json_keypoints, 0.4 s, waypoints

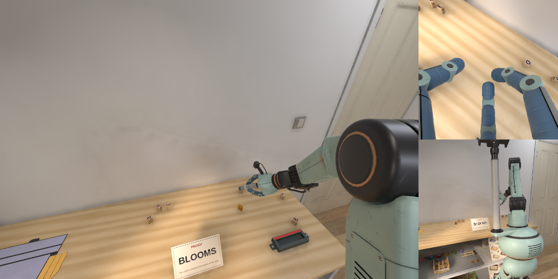R 516 -118 1055, 62 37 -69, 23 -93 -30, 31, tips 0 -44 147, 12 7 147, -12 7 147. Base. Camera 60 187 1566, 86 -22 -46, -25 -97 0
{"arm": {"points": [441.9, -163.4, 1137.7, 510.4, -94.8, 1062.5, 522.1, -142.1, 1047.3], "thumb": [0.0, -43.7, 146.9], "index": [11.6, 6.8, 146.7], "middle": [-11.6, 6.8, 146.7]}, "base": [0.0, 0.0, 0.000]}

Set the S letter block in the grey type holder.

{"arm": {"points": [535.2, -43.1, 1084.5, 569.3, 28.1, 990.7, 587.7, -17.2, 976.8], "thumb": [0.0, -43.6, 146.9], "index": [11.3, 6.6, 146.6], "middle": [-11.3, 6.6, 146.6]}}
